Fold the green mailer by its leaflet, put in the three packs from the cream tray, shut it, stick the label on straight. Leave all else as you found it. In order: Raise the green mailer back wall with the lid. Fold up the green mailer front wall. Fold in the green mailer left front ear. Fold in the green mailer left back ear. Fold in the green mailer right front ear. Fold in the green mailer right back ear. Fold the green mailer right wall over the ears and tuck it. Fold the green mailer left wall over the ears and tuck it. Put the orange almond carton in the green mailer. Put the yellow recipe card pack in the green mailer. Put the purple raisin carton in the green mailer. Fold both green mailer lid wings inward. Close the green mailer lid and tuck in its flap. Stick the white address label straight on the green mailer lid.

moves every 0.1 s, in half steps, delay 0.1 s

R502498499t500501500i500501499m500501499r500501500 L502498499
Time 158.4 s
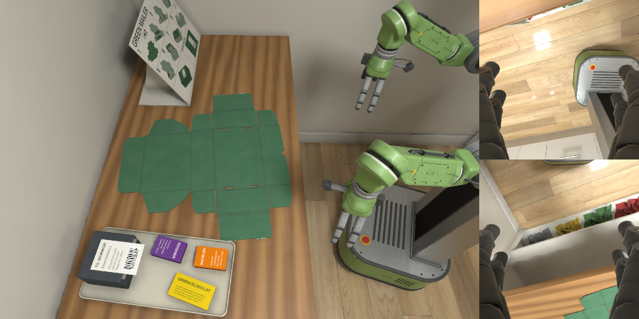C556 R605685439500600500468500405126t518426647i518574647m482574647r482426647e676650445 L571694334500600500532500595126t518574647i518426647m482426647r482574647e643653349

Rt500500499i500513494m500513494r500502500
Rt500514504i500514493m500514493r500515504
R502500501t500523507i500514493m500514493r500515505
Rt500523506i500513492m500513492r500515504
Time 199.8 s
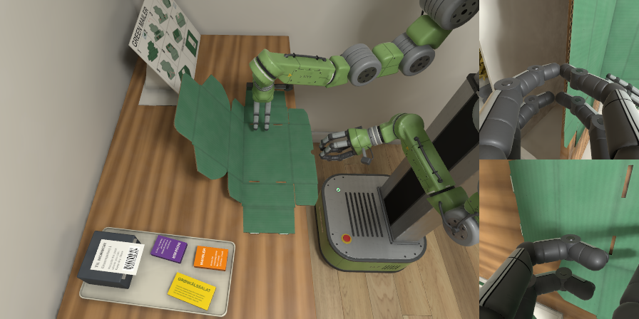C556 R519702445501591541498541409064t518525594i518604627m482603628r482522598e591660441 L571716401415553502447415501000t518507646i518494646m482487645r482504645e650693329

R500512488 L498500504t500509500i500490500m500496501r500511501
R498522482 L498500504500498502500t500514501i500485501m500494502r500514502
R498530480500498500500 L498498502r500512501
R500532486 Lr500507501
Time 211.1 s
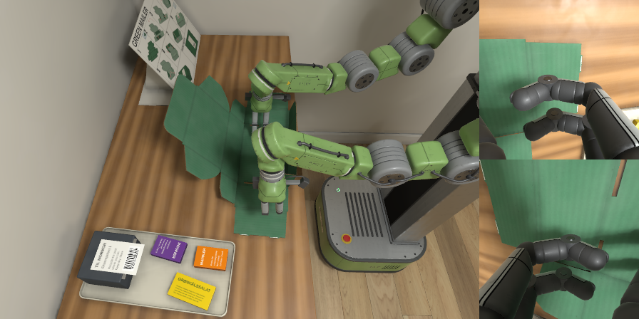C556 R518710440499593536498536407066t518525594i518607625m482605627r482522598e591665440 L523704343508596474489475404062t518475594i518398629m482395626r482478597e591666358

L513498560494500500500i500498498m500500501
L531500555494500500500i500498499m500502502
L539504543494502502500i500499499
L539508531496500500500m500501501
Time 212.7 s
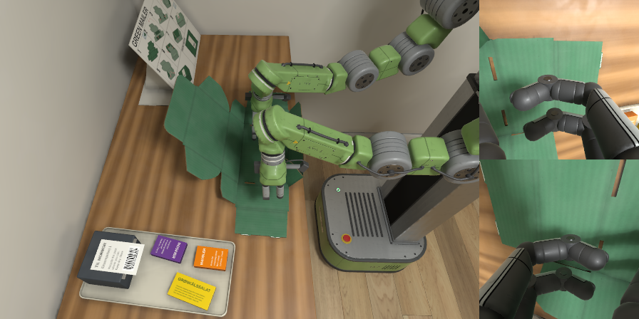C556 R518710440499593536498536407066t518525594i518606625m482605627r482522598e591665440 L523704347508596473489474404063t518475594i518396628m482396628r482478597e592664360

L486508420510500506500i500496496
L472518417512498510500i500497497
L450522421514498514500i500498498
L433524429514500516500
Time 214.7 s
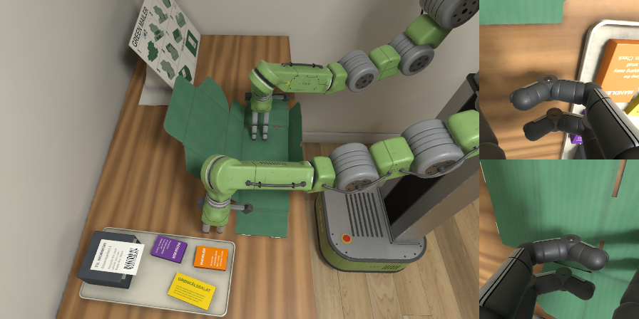C556 R518710441499593536498536407067t518525594i518607624m482606626r482522598e591665440 L484711333485598487494486401064t518475594i518395627m482396628r482478597e570662350

Ri500502498m500490509 L550466513492500500500i500496496
Ri500501499m500491508 L552464517492498500500
L552468523492498498500i500497497
L553474531494500498500
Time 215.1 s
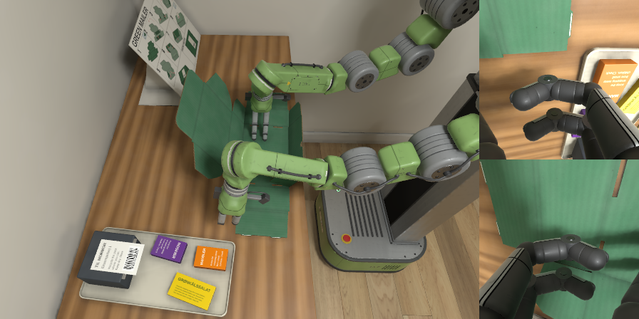C556 R518710440499593536498536407068t518525594i518608623m482606626r482522598e591665440 L495705336484597481495480402066t518475594i518394625m482396628r482478597e578669353

L553480535494500498500i500499499
L549486541494498498500
L539490549494498498500
L521496556492500498500
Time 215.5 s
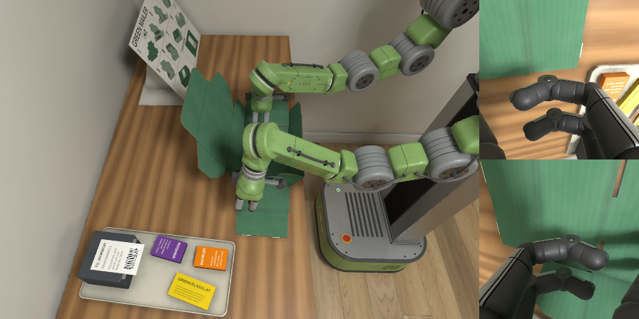C556 R518710440499593536498536407068t518525594i518609623m482606626r482522598e591665440 L505701344484596477496476403066t518475594i518393625m482398630r482478597e586673358

L501504560492500498500m500498498
L485512560494498498500i500501501m500495496
L475518553494498500500i500502502m500495495
L475518539
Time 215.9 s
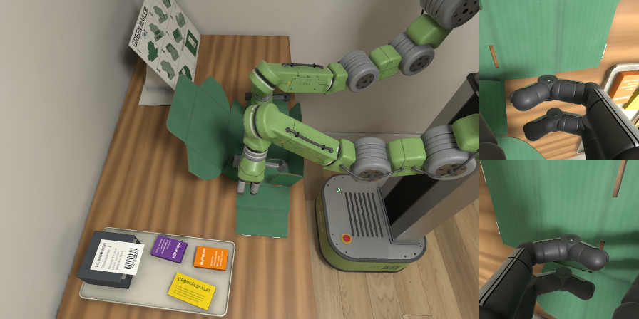C556 R518710441499593536498536407068t518525594i518609623m482606626r482522598e591665440 L503703356484595472496471404066t518475594i518394626m482395627r482478597e584672365

L482512522496500500500i500502502m500496496
L492506508i500502502
Lm500496495
L500500500m500498498
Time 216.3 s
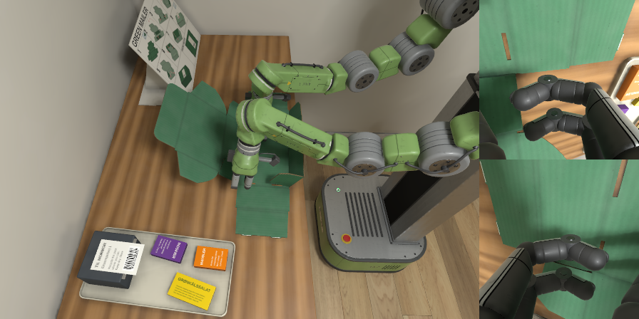C556 R518710441499593536499536407068t518525594i518609623m482606626r482522598e591666440 L501705359485594470496469405063t518475594i518396628m482393625r482478597e582671366

Lm500501501
L500498500m500503503
L504496496
L512490484502500500500m500504504
L525484465506500500500m500506505
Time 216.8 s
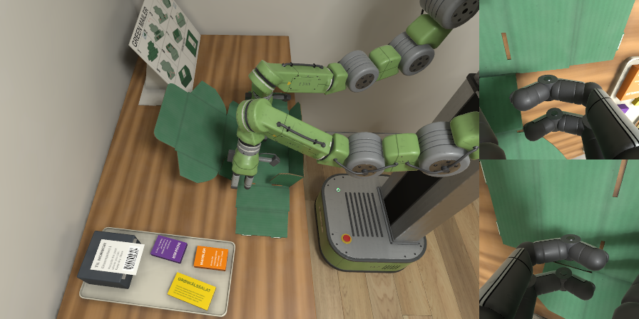C556 R518710441499593536498536407068t518525594i518609623m482606626r482522598e591666440 L501704358484594470496469405063t518475594i518396628m482395626r482478597e583672366

L527482447508502500500m500507506
L519486434508502500500m500505504
Ri500495504m500497502 L501490424510500498500m500499500
Ri500495505m500498502 L482492414512500494500m500497497
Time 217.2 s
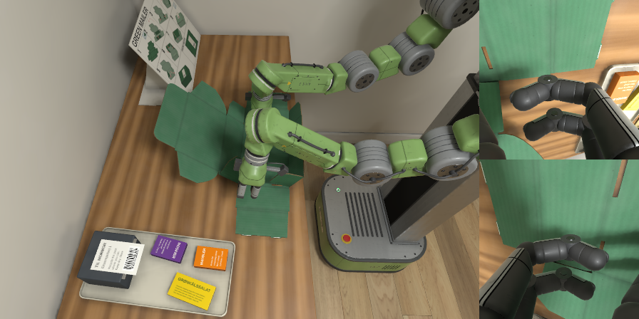C556 R518710441499593536498536407068t518525594i518609623m482606626r482522598e591666440 L505701347484596476495475403063t518475594i518396628m482401632r482478597e585672358

Ri500492508m500497503 L474490416514502494500m500496497
Ri500488510m500493506 L479488430514502494500
Ri500488511m500492507 L489490454510502496500
L496494480
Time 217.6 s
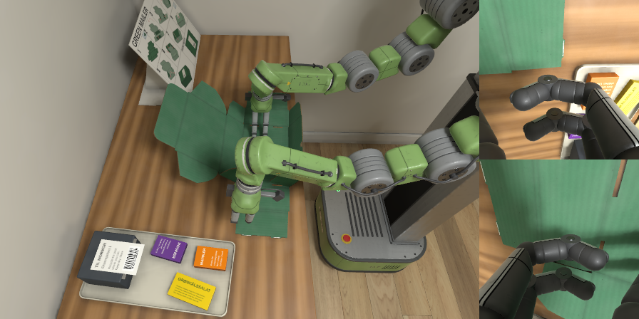C556 R518710440499593536498536407066t518525594i518607625m482605627r482522598e591665440 L501699331488598486493485401063t518475594i518396628m482396628r482478597e579666349

Lm500500499
Lm500499499
Lm500498498
Lm500496496
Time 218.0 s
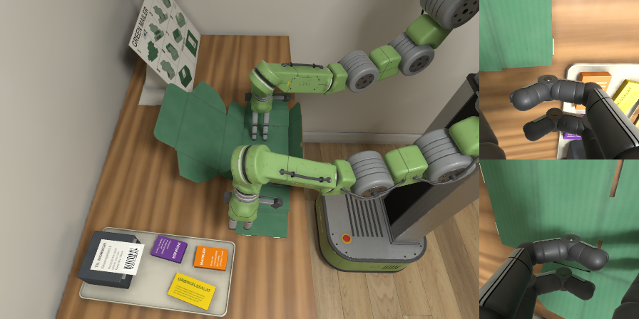C556 R518710440499593536498536407065t518525594i518606626m482604627r482522598e591665440 L500699330489598487493486401063t518475594i518396628m482398630r482478597e579666348

Lt500502507i500504503m500501500r500501506
Lt500507519i500511509m500508507r500505509
Lt500508521i500512510m500512510r500505510
Lt500509517i500513509r500506509
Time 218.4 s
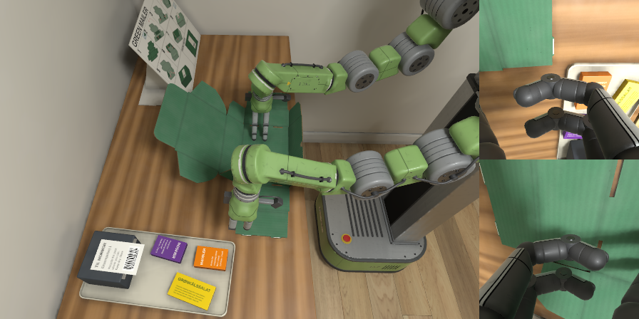C556 R518710440499593536498536407065t518525594i518606626m482604627r482522598e591665440 L500699330488598487493486401061t518479607i518403633m482402634r482481604e579666348

Lt500510512i500513509m500513509r500506509
Lt500510508i500514508m500513508r500507509
Lt500510507i500514507m500514508r500507509
Lt500511507i500514507m500514507r500508508
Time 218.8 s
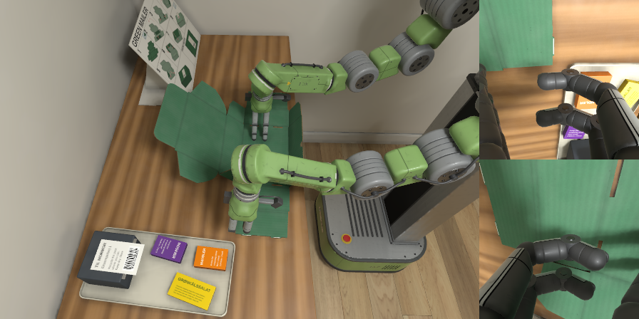C556 R518710440499593536498536407065t518525594i518606626m482604627r482522598e591665440 L500699330488598487493486401057t518491623i518418644m482417644r482488614e579666348

Lt500512507i500515506m500514506r500508508
Lt500512507i500515505m500515506r500509508
Lt500512506i500515505m500515505r500509508
Lt500508505i500514503m500514504r500510507
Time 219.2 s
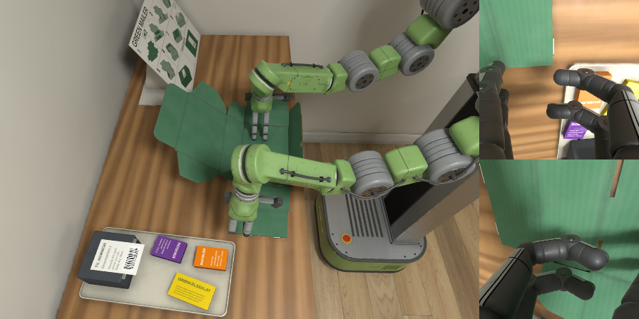C556 R518710440499593536498536407065t518525594i518606626m482604627r482522598e591665440 L500699330488598487493486401054t518505632i518436651m482433651r482497624e579666348

Lt500506505i500512502r500509506
L504496504t500504505m500507501r500507505
L516488512502508504500t500504505i500507500m500505500r500504504
L534478521502520508500t500504506i500507500m500505500r500503504
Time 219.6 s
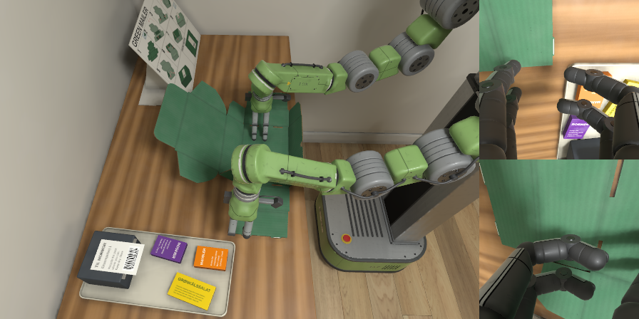C556 R518710440499593536498536407065t518525594i518606626m482604627r482522598e591665440 L501699330488598487492486401049t518513638i518449654m482446654r482507632e580667349

L557466531504534514500t500505505i500507500m500506500r500503503
L573456541504544518500t500506505i500507500m500506500r500503504
L579454548502550516500t500506504i500506500m500506500r500503504
L575460553500552512500i500505499m500506499r500503503
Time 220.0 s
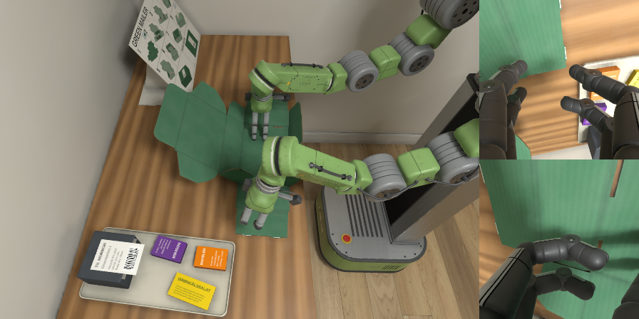C556 R518710440500593536498536407065t518525594i518606626m482604627r482522598e591665440 L513691337474597495469486406047t518520645i518457654m482453654r482511636e595673351

L567474557492554504500i500504499m500506499r500503503
L561488563482554498500i500504499m500506499r500503503
L557496567478556496500i500504499m500506499r500503503
L555500567476556496500i500504499m500506499r500503503
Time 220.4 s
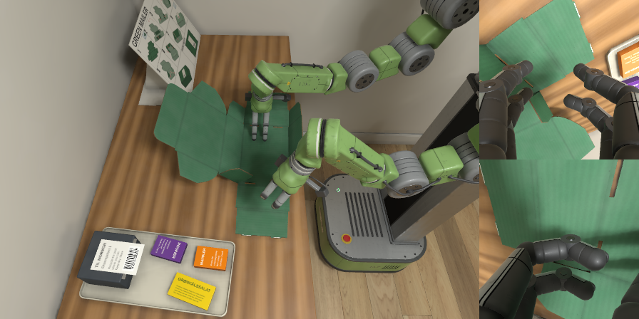C556 R518710440500593536498536407065t518525594i518606626m482604627r482522598e591665440 L527686349470595498436478426044t518523647i518463653m482460653r482515640e609673356

L555500567476556496500i500504499m500506499r500503503
L555502567476556494500i500504499m500506499r500503503
L553506569480556494500i500504499m500505499r500504503
Re500506494 L551514575486554494500i500504499m500504499r500504503e552486509
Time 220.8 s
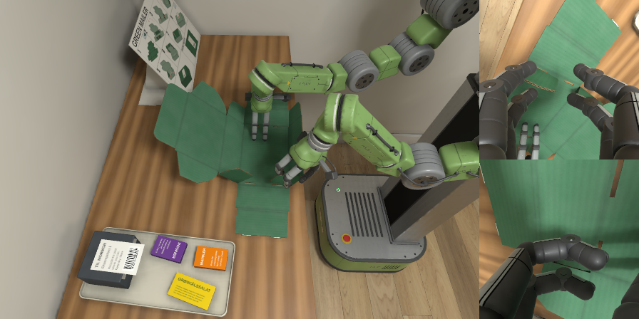C556 R518710440500593536498536407065t518525594i518606626m482604627r482522598e591665440 L539687363470595493412470463040t518523647i518467651m482467652r482519644e621672360

L548524581494550492500i500504498m500504498r500504502e542496505
L544530583500548490500r500502501e526504505
L533528569502538492500i500503498m500503498e514508504
L523518550502528494500i500504498m500504498
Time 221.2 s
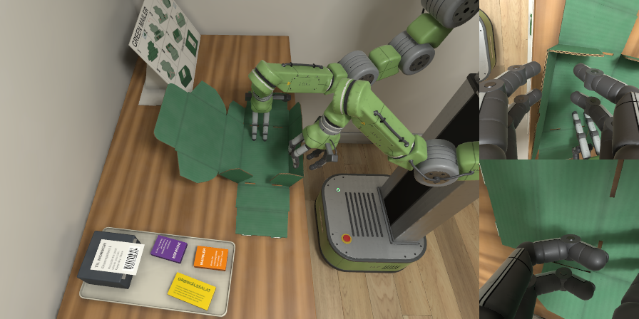C556 R518710440500593536498536407065t518525594i518606626m482604627r482522598e591666440 L548692379474596499404474498035t518523647i518472650m482472650r482522646e628672361

L513510526i500504498m500504498
Li500504498m500504498
L500500502
L500500502500500500500i500501499
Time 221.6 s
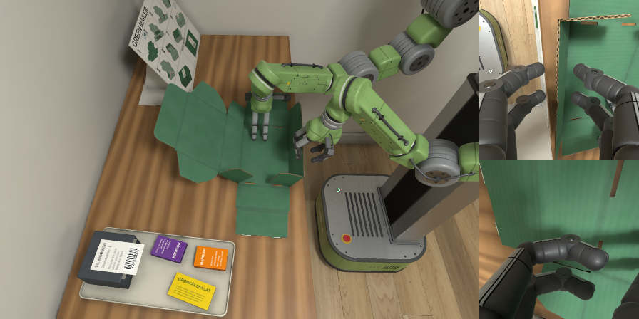C556 R518710440500593536498536407065t518525594i518606626m482604627r482522598e591666440 L551694384476597502403475506030t518523647i518477647m482477647r482522646e628672361

hold
hold
L498504500500500498500
L494512500500500496500
L490524502500500492500
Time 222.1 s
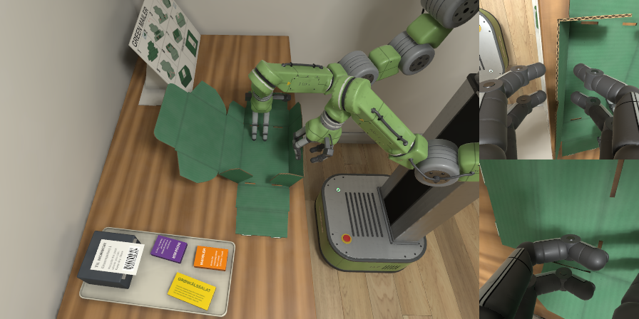C556 R518710440500593536498536407065t518525594i518606626m482604627r482522598e591666440 L550695384477597502403477507030t518523647i518477646m482477647r482522646e627672362

L488532502500500492500
L486534502500500490500
L486532502500500490500
L490526502500500494500
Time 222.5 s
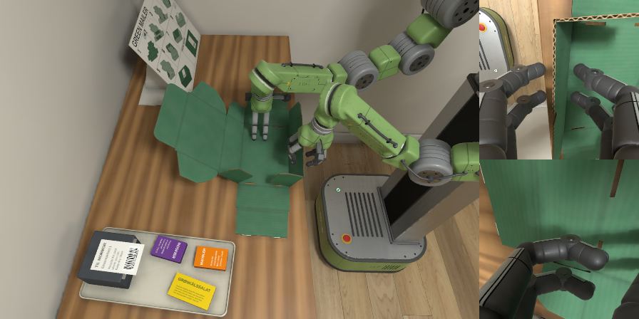C556 R518710440499593536498536407065t518525594i518606626m482604627r482522598e591666440 L547702384484599502402484507030t518523647i518477646m482477647r482522646e623673363

L494518500498500496500
L496508502
hold
hold
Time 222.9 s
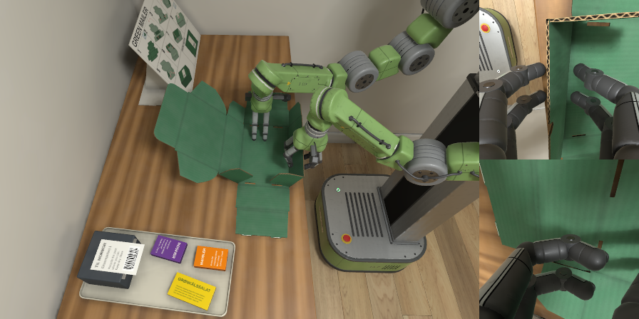C556 R518710440500593536498536407065t518525594i518606626m482604627r482522598e591666440 L546704384486599501401486507030t518523647i518477646m482477647r482522646e622674363

hold
Lt500494500i500505500m500506500r500496500
hold
Lt500494500m500506500r500496500
Lt500494500i500505500m500506500r500496500
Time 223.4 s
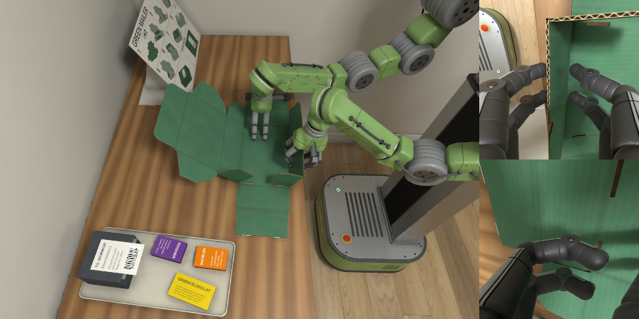C556 R518710440500593536498536407065t518525594i518606626m482604627r482522598e591666440 L546704384486599501401486507020t518517647i518481646m482482647r482519646e622674363

Lt500495500i500505500m500506500r500496500
Lt500494500i500505500m500506500r500496500
Lt500494500i500505500m500506500r500496500
Lt500495500i500505500m500506500r500496500
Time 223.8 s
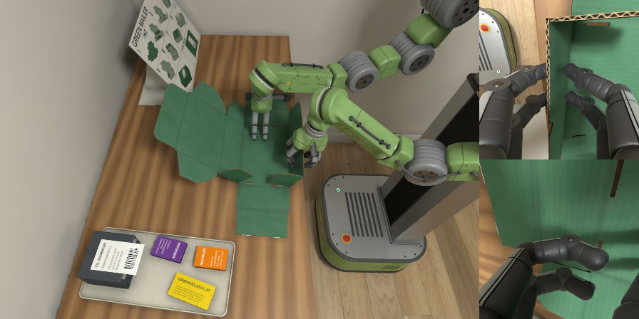C556 R518710440500593536498536407065t518525594i518606626m482604627r482522598e591666440 L546704384486599501401486507008t518510647i518487647m482488647r482515646e622674363

Lt500494500i500505500m500501499r500496500
Li500505500r500496500
L498498500500500498500t500500499i500505500r500496500
L490498500500500494500t500500499i500500499r500496500
